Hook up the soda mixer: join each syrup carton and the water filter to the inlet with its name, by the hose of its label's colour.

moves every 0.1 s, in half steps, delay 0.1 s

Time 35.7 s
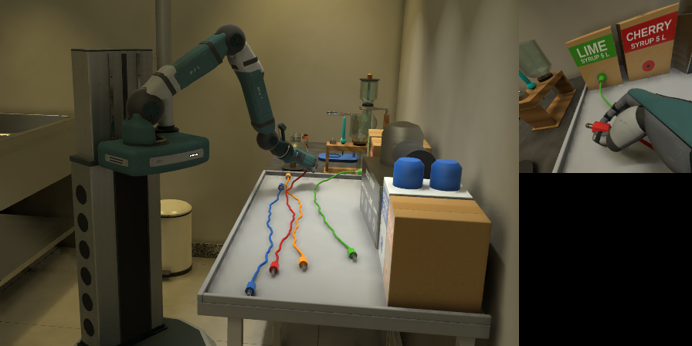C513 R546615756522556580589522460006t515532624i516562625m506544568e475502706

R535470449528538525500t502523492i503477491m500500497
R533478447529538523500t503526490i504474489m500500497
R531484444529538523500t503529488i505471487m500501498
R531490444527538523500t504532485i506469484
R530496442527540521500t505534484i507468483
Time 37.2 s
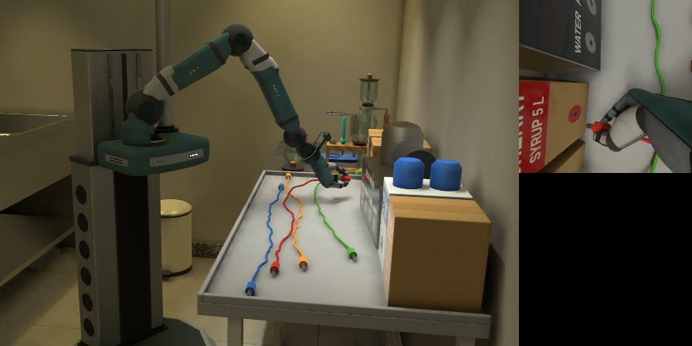C513 R574615715580525554501590456006t515533624i515561625m506545563e483503689

R521514495504506503500t502516495i503483494m500500498
Rt502515495i503485495m500500499
hold
Rm500500501
hold
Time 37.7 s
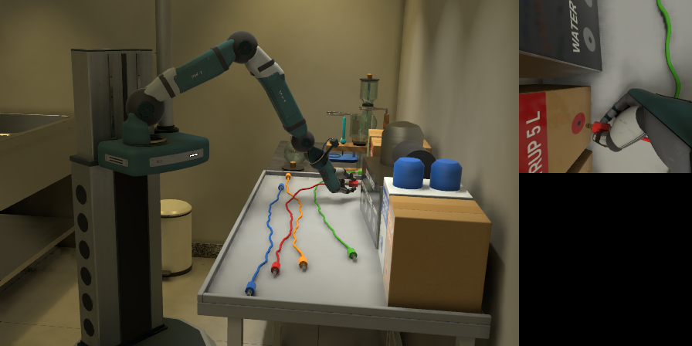C513 R579618713583525550497591460007t515532624i516562625m506545561e486508689

R504500499500502502500
R516500499499502504500
R523498498499502504500
R521498497
R517500497498500502500
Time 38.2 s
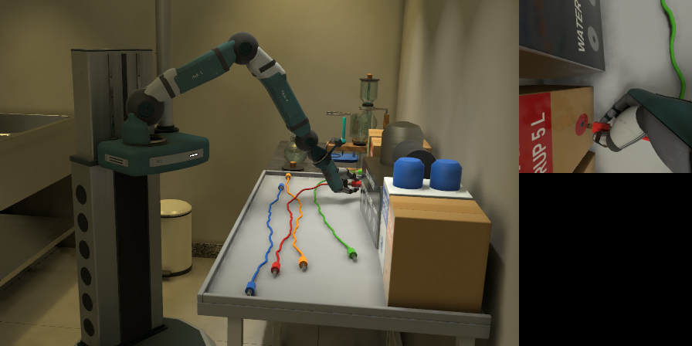C513 R583618713583527549494591460007t515532624i516562625m506545562e487509689

R515500496
R511500498
R506498499
hold
Rt503519494i503480493
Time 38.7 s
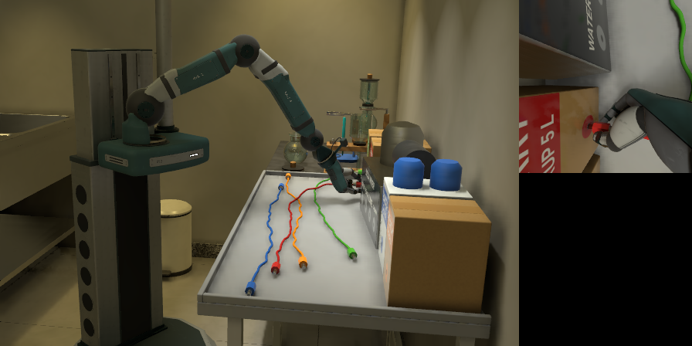C513 R586619712582528549494591459006t515532624i516562625m506545562e488510689

Rt503522492i503477491
R504498501t504527489i504472487
R512496500502502502500t505530487i506469485
R518496501t506533485i507467483
R520494499
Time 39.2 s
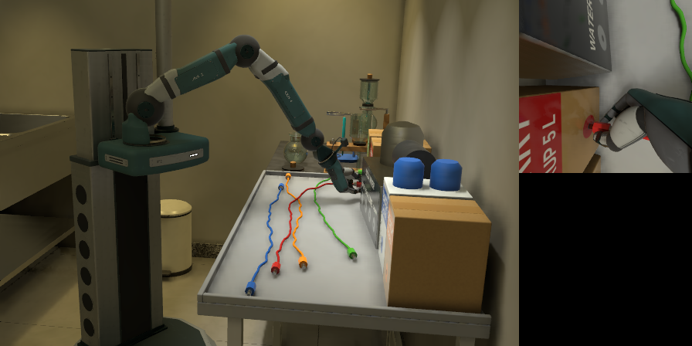C513 R586618712583529549493591459006t515533624i515562625m507545562e488511689

R516496499t505533485
hold
R508498499500500498500
R504498501
R500500500
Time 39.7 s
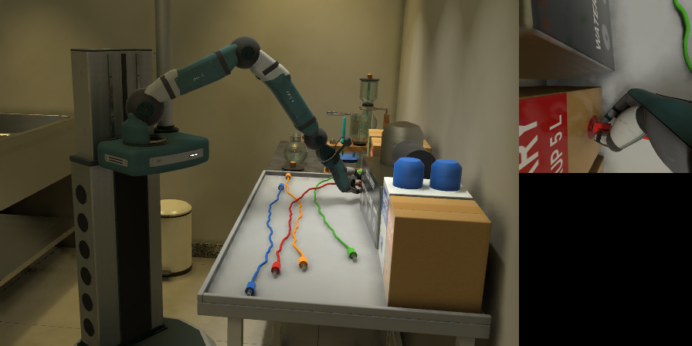C513 R588618712583529548492591459005t514533624i515562625m507545562e488511689

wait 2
Rt505527489i505473488
Rt502511497i502489497
Rt500499500i500501500
Rt500497500i500503500
Rt500495500i500504500
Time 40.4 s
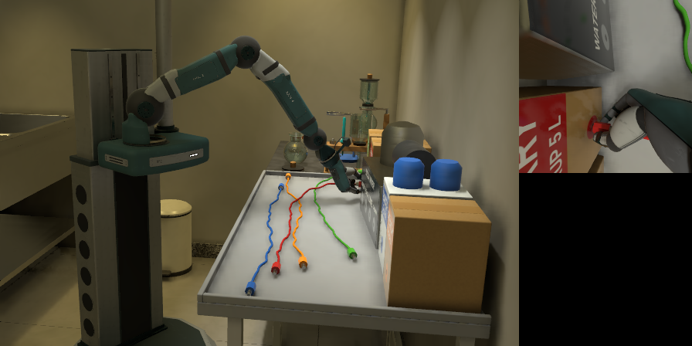C513 R588618712583529548492591459008t514532624i515564626m507545562e488511689

Rt501494500i500505500m500500502
Rm500498507
Ri500501500m500499508
R498500500m500499508
R488500502m500500505
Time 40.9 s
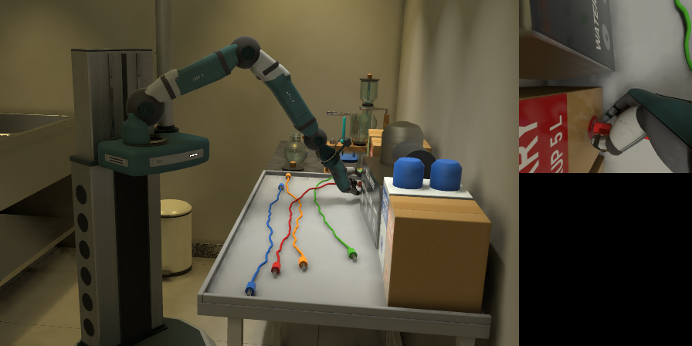C513 R588618712583529548492591459016t515525624i515569626m507544569e488511689

R475500502500498498500
R469500503501498496500m500500502
R471500501
R482500501
hold
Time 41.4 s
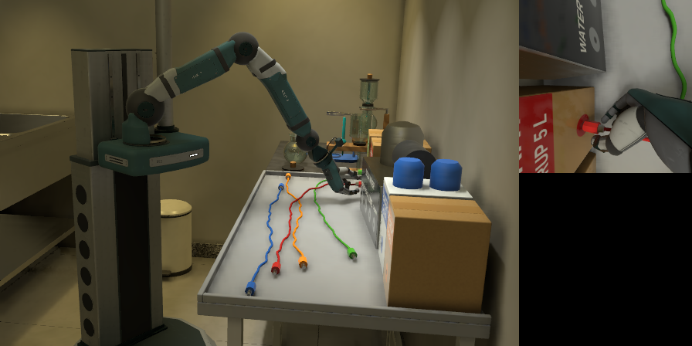C513 R582618713583527549494591460016t515525624i515568626m507543574e487509689

hold
R500500500
R500500500500500498500t500504501i500495500
hold
R500502502t500504500i500494500
Rt500506500i500494500
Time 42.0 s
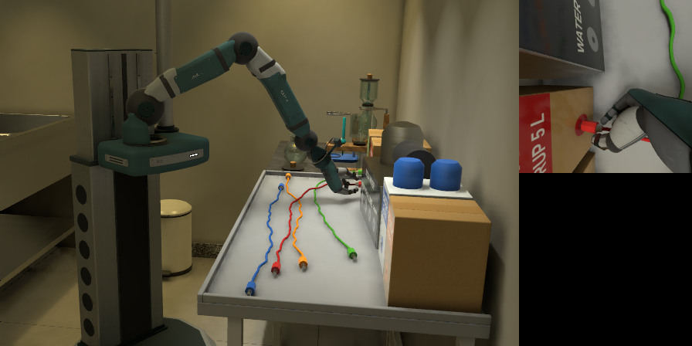C513 R581619713583526549495591460010t515528625i516564626m507543574e486508689

Rt500506500i500494500
Rt500505500i501494500
Rt500506500i501494500
Rt500504500i500499500
Rt500506498i501493497
